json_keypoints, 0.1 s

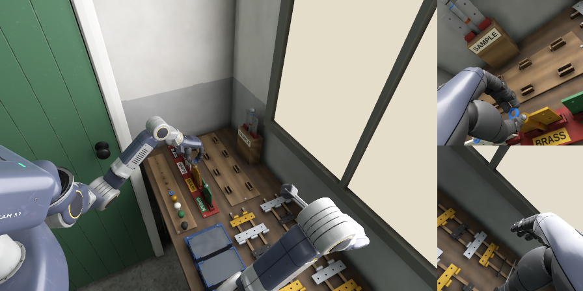R 582 -198 1170, 0 0 -100, 100 0 0, 96, tips 15 -12 123, 21 106 124, 4 106 125, -13 107 122, -28 104 102. L 542 380 998, 3 0 -100, -100 2 -3, 12, tips 15 -33 124, 23 -59 125, 6 -61 125, -10 -42 57, -22 -41 52. Base. Camera 199 -311 1749, 42 63 -66, 83 -55 0
{"right": {"points": [581.9, -198.0, 1290.2, 523.7, -198.3, 1170.3, 639.7, -198.3, 1170.1], "thumb": [15.0, -12.1, 123.1], "index": [21.1, 105.7, 124.2], "middle": [4.0, 106.3, 125.3], "ring": [-12.5, 106.7, 121.6], "little": [-28.1, 104.4, 102.2]}, "left": {"points": [538.6, 380.8, 1117.8, 526.7, 380.7, 997.3, 558.3, 380.2, 998.3], "thumb": [15.2, -33.2, 124.4], "index": [23.4, -59.0, 124.9], "middle": [6.0, -60.7, 125.2], "ring": [-9.7, -42.0, 57.3], "little": [-21.6, -41.1, 52.3]}, "base": [0.0, 0.0, 0.000]}

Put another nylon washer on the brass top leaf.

{"right": {"points": [581.8, -197.9, 1290.1, 523.7, -198.1, 1170.2, 639.7, -198.1, 1170.1], "thumb": [14.9, -12.0, 123.1]}, "left": {"points": [538.8, 380.6, 1110.8, 532.7, 380.4, 990.5, 552.7, 380.1, 991.2], "thumb": [15.2, -39.1, 122.2], "index": [22.9, -56.3, 124.0], "middle": [5.9, -57.6, 123.9], "ring": [-9.8, -41.5, 57.8], "little": [-21.1, -40.6, 52.7]}}
